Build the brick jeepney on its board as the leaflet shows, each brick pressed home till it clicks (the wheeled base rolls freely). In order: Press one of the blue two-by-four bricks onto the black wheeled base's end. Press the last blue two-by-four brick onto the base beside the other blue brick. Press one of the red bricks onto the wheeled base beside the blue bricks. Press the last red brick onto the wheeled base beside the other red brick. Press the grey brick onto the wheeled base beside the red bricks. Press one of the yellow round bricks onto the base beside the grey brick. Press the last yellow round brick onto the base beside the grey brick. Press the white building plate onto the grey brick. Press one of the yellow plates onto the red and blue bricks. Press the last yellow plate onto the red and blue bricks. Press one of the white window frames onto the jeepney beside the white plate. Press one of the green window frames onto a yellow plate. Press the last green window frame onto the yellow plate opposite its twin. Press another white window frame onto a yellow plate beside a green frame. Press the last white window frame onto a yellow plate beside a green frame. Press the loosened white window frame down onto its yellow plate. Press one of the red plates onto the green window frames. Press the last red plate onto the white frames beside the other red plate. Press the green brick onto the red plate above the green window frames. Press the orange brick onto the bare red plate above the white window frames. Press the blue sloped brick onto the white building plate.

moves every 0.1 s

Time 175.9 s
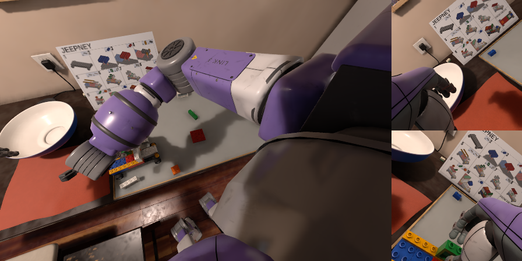C561 R430619294499600502462497592028t515525624i525568625m507568625r490541560e493550320 L369591266500600500519500402096t515512623i521394624m504394625r487393622e394533172 E459561

Rr500499505
R501498501r500500504
R506489506500499500500e506489508
R513480514500497500500e515482517
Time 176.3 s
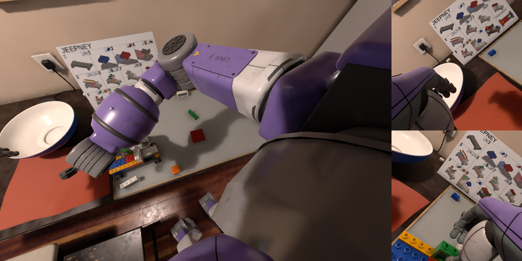C561 R432616296498600502461497592029t515525625i524569625m507568626r490540565e494548321 L369591266500600500519500402096t515512623i521394624m504394625r487393622e394533172 E459561

R524480524500495500500r500500501e528480525
R533487532499494499500e541482529
R536492536499493499500e549483528
R537496537500493500500e553485525
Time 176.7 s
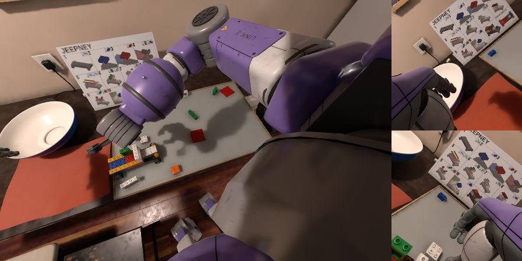C561 R445611310499600502452498588029t515525625i524569625m507568626r490540566e509541333 L369591266500600500519500402096t515512623i521394624m504394625r487393622e393533172 E459561

R537499537500493500500e554487520
R538501538500493499500e558487516
R537502537500493500500e559488510
R537503537500493500500e559489505
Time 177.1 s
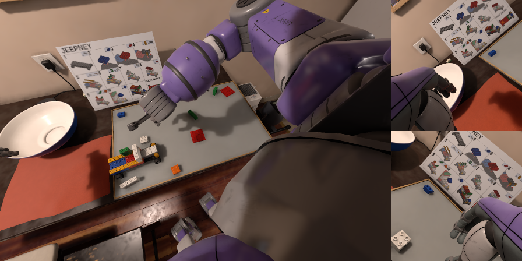C561 R461611325498600502444498583029t515525625i524569625m507568626r490540566e533535339 L369591266500600500519500402096t515512623i521394624m504394625r487393622e393533172 E459561

R538505538499493499500e559491500
R538504537499492499500e556492495
R537504536500493500500e552491492
R537504537500493500500e548492489
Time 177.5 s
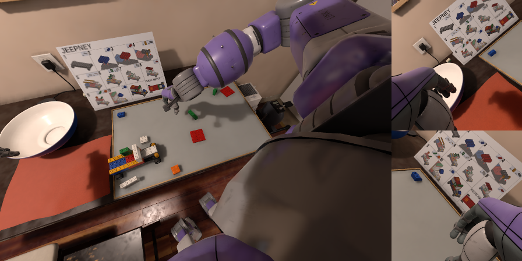C561 R477613341499600501435499576029t515525625i524569625m507568626r490540566e557531338 L369591266500600500519500402096t515512623i521394624m504394625r487393622e393533172 E459561

R536503537500493500500
R537504538500493500500
R537504537500493500500
R537504537500493500500e532501484
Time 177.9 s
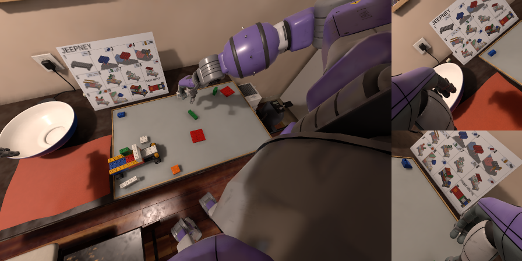C561 R493615357499600501427499568029t515525625i524569625m507568626r490540566e574529332 L369591266500600500519500402096t515512623i521394624m504394625r487393622e393533172 E459561

R537504537500493500500e525502486
R538505537500493499500e520501488
R537504536500493499500e514500491
R535505535500493500500
